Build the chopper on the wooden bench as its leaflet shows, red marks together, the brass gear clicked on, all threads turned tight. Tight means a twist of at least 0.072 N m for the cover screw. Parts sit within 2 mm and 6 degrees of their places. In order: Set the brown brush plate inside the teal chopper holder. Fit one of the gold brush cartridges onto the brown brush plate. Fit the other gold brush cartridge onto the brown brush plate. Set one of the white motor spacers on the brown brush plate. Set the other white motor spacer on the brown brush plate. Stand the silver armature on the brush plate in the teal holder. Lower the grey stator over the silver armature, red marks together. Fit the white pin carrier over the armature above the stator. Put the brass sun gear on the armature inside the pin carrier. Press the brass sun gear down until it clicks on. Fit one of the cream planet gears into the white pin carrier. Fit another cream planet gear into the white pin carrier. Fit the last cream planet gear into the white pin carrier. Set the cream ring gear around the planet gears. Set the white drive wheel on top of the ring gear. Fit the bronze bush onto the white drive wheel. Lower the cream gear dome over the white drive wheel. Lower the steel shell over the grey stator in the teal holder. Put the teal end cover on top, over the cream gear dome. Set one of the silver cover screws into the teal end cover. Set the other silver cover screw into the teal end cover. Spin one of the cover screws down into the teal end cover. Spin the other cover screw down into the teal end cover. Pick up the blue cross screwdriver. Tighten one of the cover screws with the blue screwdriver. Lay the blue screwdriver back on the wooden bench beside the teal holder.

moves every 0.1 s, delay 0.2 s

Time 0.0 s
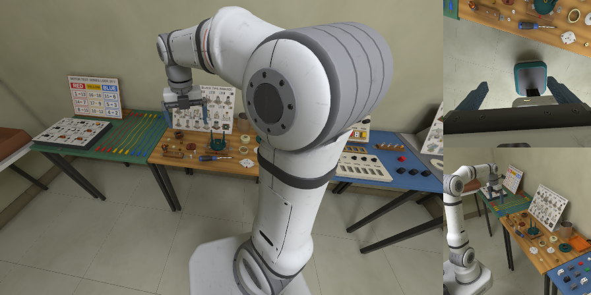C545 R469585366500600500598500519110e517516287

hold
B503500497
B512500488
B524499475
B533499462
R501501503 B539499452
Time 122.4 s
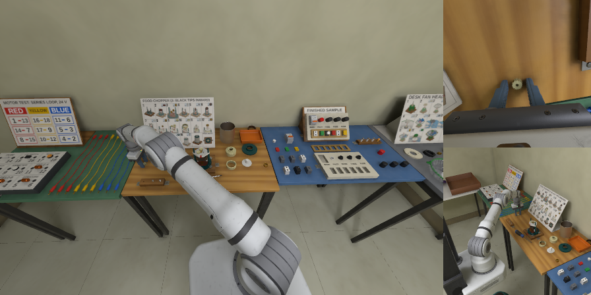C545 R389676395500600501488501401028e455587336

hold
hold
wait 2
R502491500
R506483500499501500500
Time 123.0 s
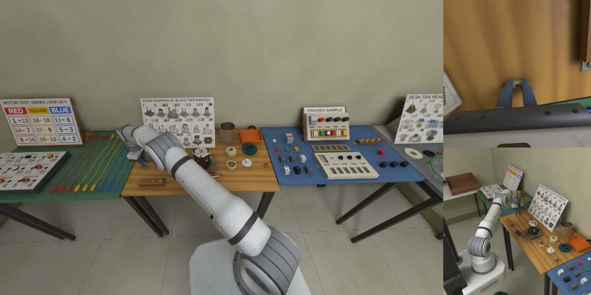C545 R389676395500600501488501401017e455587336

R519475499499502500500
R532474498499504500500
R541473498500505500500
R545476498500506500500
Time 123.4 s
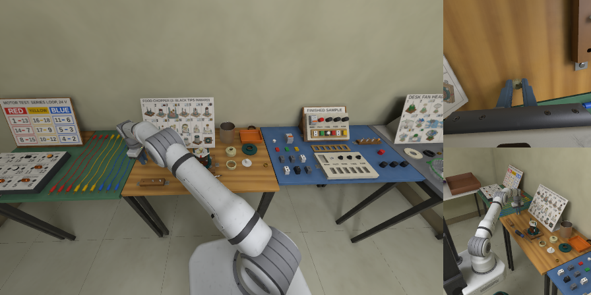C545 R395669395500600500486500401017e460575335

R546477498500506500500
R546477498500506499500
R546477498500506499500
R546478498499506499500
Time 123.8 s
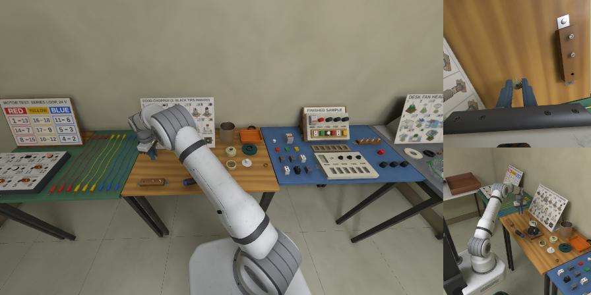C545 R413659394499600500478500402017e471556332

R546477498499506500500
R546477498500506500500
R546477498500506499500
R545478498500506499500
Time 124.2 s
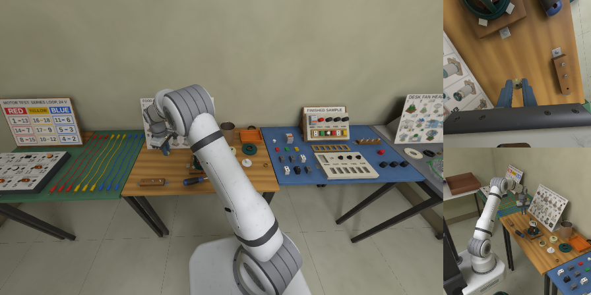C545 R433649393499600500469500405017e484543328

R540480499500505500500
R536483499500504500500
R533488498499504499500
R533493498499505499500
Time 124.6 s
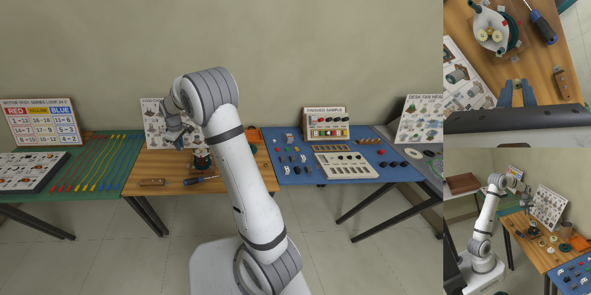C545 R450640392499600500462500408017e495534323

R538496499500505500500
R542498499500505500500
R537506498500505500500
R526514499500504499500
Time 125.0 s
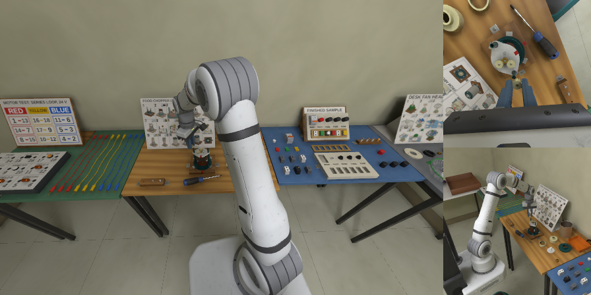C545 R466638391499600500456499410017e503530320

R513517500
R505514500
R501508500
hold
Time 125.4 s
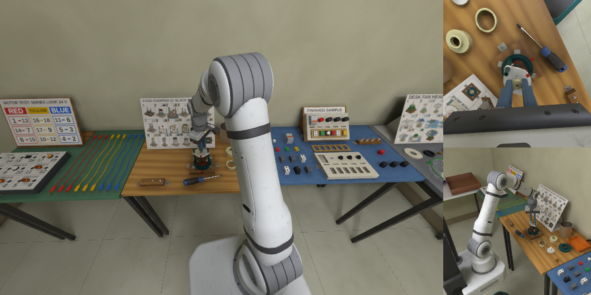C545 R475643391500600500452500413017e505530321

hold
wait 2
R499501500
hold
R500502500
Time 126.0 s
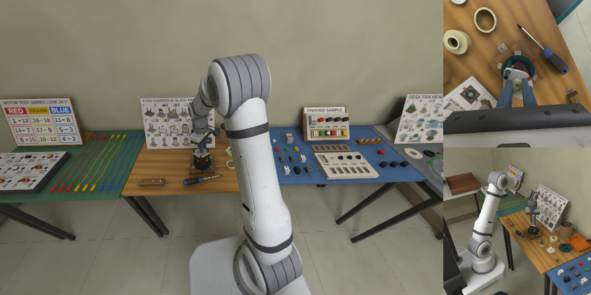C545 R475645391500600500452500413017e505531322

R500502499
R500503499
R500503500
R500503500
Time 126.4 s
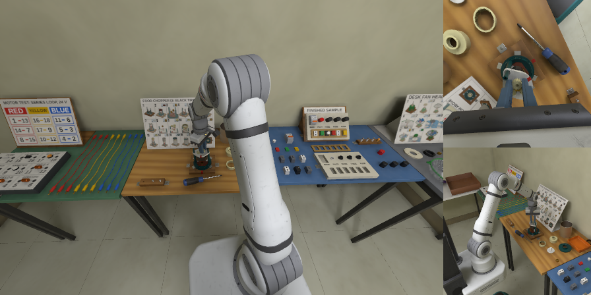C545 R475646391500600500452500413017e505531322

R500503500
R500504500
R500505500
R500504500
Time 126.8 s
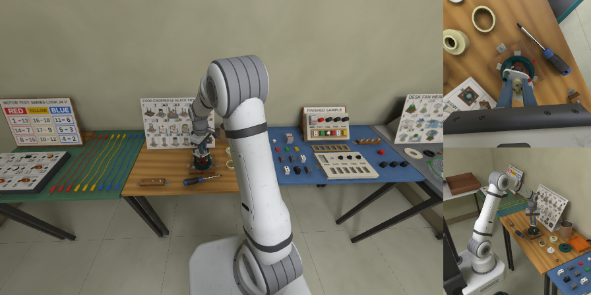C545 R475647391500600500452500413017e504531323

R500503500
hold
hold
hold
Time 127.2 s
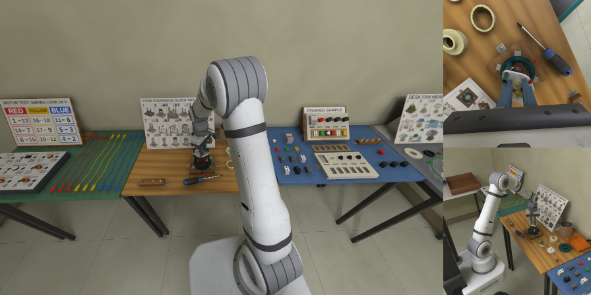C545 R475649391500600500452500413017e504532324

R500500500500500501510
R500500500500500501506
hold
hold
hold
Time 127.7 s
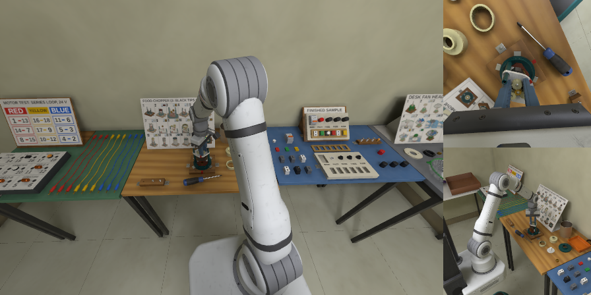C545 R475649391499600500452499413027e504532324

hold
R500495500
R500486500
R504478499
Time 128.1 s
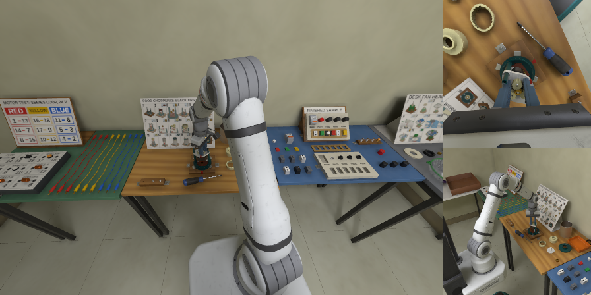C545 R475648391499600500452499413023e504532323

R512475499
R525480500
R540490501
R548504501500499499540
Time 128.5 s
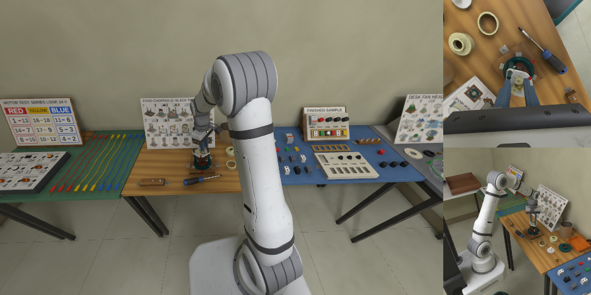C545 R480639391499600500452499412023e508528319

R548518501501499499540
R542530501501499500540
R536540501500500500540
R530543500500500500534
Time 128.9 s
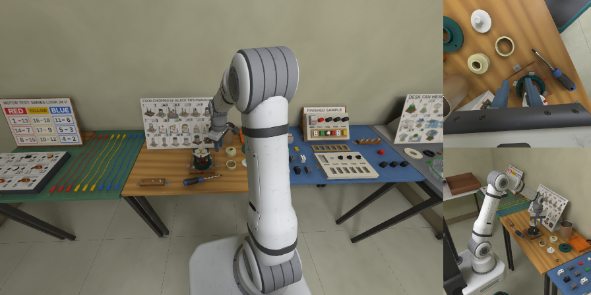C545 R500645391499600501453500412038e516527320

R525540500
R519532500
R512523500500499499500
R505514500
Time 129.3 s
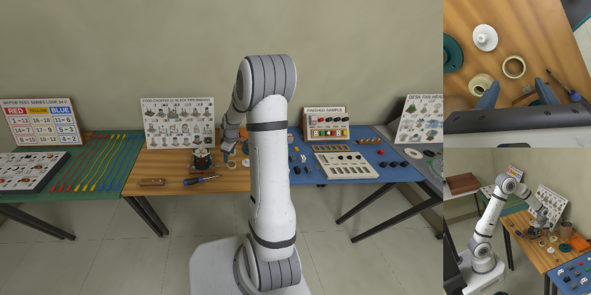C545 R510662391499600501453500412072e519533330

R502505500500500500500
hold
hold
hold
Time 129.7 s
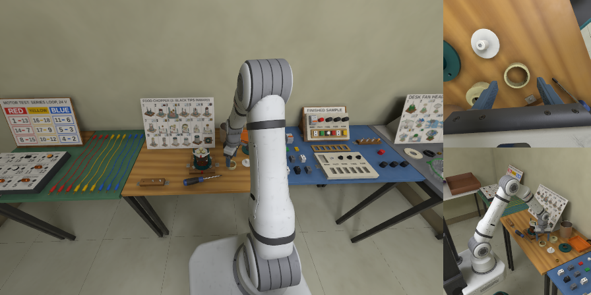C545 R512665391499600500453500412072e519535332

R500506500500502499500
R501512499500504499500
R501518500500504499500
R501520500500502500500
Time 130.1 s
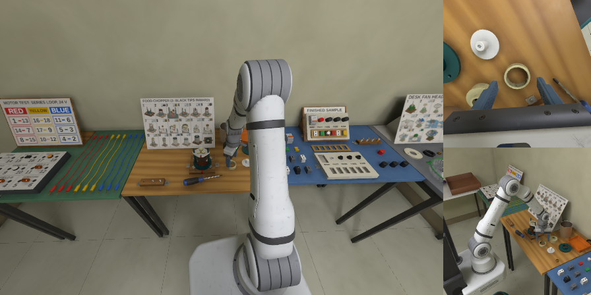C545 R512668391500600500451500413072e519536333

R500517500
R500511499
R500505499
hold
